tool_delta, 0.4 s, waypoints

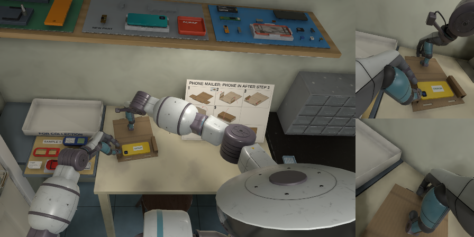R -123 1120 915, -7 99 -14, -24 12 96, 29, tips 24 24 133, 24 93 134, 9 54 93. L -157 1076 730, 67 71 21, 30 -1 -95, 5, tips 24 -39 153, 24 -76 154, 9 -54 91. Base. Camera 1122, 8 75 65, 99 -11 0

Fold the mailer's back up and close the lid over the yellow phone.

R501497500501500500499t500500500i500500500m500500500 L495500506499499499502t497501500i499498500m500500500 B500500500
